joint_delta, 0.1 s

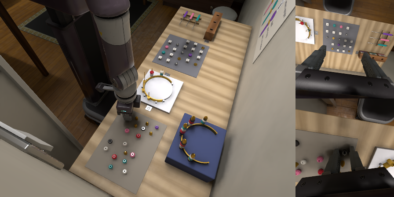R joints 24 39 73 64 -3 5 -41, 325 -308 797, -1 0 -100, -35 94 0, 27. L joints -10 21 7 132 1 20 9, 345 136 1062, 0 0 -100, 0 100 0, 94. Torso joints 832. Base. Camera 518 -566 1398, -22 49 -84, 90 44 3

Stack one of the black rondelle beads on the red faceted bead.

R500500500500501501499482 B500500500
